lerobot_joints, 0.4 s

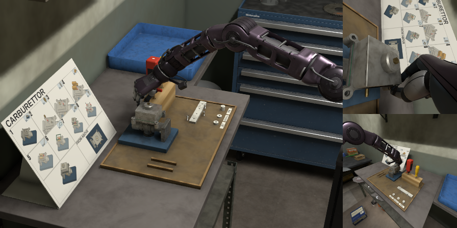R joints 31 111 -122 57 64 30 57, 22 -781 1021, -18 -31 -93, 80 -59 5, 0, tips 13 31 104, 13 49 106, 6 37 59, -8 34 52, -18 33 48. Torso joints 753. Base. Camera 1494 -35 2002, -78 -34 -53, -40 91 1
{"j1.pos": 30.9, "j2.pos": 111.2, "j3.pos": -122.4, "j4.pos": 57.3, "j5.pos": 63.9, "j6.pos": 30.0, "j7.pos": 56.8, "grip.pos": 0, "thumb_x.pos": 13.1, "thumb_y.pos": 31.2, "thumb_z.pos": 104.4, "index_x.pos": 13.1, "index_y.pos": 49.4, "index_z.pos": 105.8, "middle_x.pos": 5.7, "middle_y.pos": 36.5, "middle_z.pos": 58.9, "ring_x.pos": -8.3, "ring_y.pos": 34.3, "ring_z.pos": 52.4, "little_x.pos": -17.9, "little_y.pos": 32.9, "little_z.pos": 47.8, "t1.pos": 752.7, "forward.pos": 0.0, "left.pos": 0.0, "turn_left.pos": 0.0}

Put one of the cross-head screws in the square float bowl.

{"j1.pos": 31.3, "j2.pos": 111.0, "j3.pos": -122.9, "j4.pos": 57.2, "j5.pos": 64.1, "j6.pos": 30.0, "j7.pos": 56.5, "grip.pos": 0, "thumb_x.pos": 13.1, "thumb_y.pos": 33.2, "thumb_z.pos": 103.4, "index_x.pos": 14.1, "index_y.pos": 45.4, "index_z.pos": 103.9, "middle_x.pos": 5.7, "middle_y.pos": 36.5, "middle_z.pos": 59.7, "ring_x.pos": -8.3, "ring_y.pos": 34.4, "ring_z.pos": 52.1, "little_x.pos": -17.7, "little_y.pos": 32.9, "little_z.pos": 47.7, "t1.pos": 752.7, "forward.pos": 0.0, "left.pos": -0.1, "turn_left.pos": 0.0}
